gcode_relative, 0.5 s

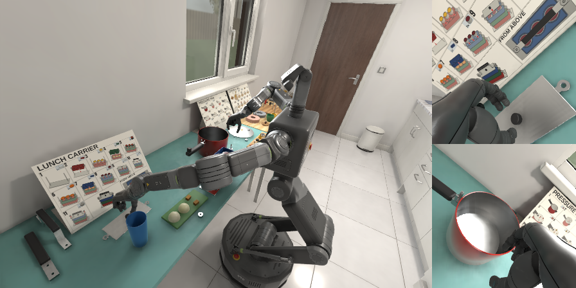R 378 -118 194, 0 0 -100, 100 1 0, 32, tips 15 14 124, 15 79 126, 6 43 74, -10 41 66, -22 39 59. L 474 626 50, -1 21 -98, -100 -4 0, 38, tips 15 -20 124, 24 -73 125, 6 -73 125, -10 -40 66, -22 -39 59. Base. Camera -111 937 764, 43 -74 -51, -84 -54 9

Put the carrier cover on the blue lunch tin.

T1 G91 G1 X0.0 Y0.0 Z0.0 A0.0 B0.0 C0.0 S32.0
T2 G91 G1 X1.3 Y0.8 Z-27.3 A0.0 B0.1 C0.1 S38.1
